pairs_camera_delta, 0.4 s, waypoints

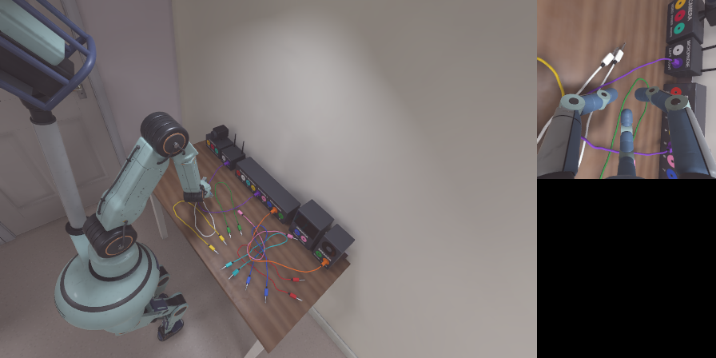R -327 48 1246, -10 -4 99, 94 -34 8, 29, tips 0 -22 146, 19 11 147, -20 12 146. Base. Camera 1889, 18 -67 -72

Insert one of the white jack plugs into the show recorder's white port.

position x=-53 y=+3 z=+45 rotation rx=-0.5 ry=-4.4 rz=-4.4 grip=-1 thumb thumb_x=+0 thumb_y=+0 thumb_z=+0 index index_x=+0 index_y=+0 index_z=+0 middle middle_x=+0 middle_y=+0 middle_z=+0
